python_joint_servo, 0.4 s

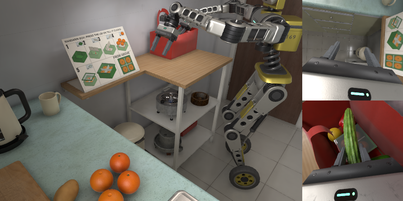R joints 97 69 -108 80 -59 41 -39, 575 -385 172, 57 39 -72, 56 -83 0, 37. L joints 98 42 -85 75 -120 96 79, 601 360 279, 34 42 -84, 78 -62 0, 75. Torso joints 412. Base. Camera 421 1410 632, 17 -84 -51, -98 -20 0
right.servo_j([1.689, 1.211, -1.881, 1.391, -1.032, 0.717, -0.679])
right.gripper.move(0.037)
left.servo_j([1.704, 0.739, -1.489, 1.302, -2.095, 1.674, 1.382])
left.gripper.move(0.075)
torso.move(0.412)
base.move(0.000, 0.000, 0.000)

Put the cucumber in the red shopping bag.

right.servo_j([1.560, 1.186, -1.864, 1.354, -0.976, 0.621, -0.771])
right.gripper.move(0.028)
left.servo_j([1.704, 0.740, -1.489, 1.304, -2.095, 1.674, 1.383])
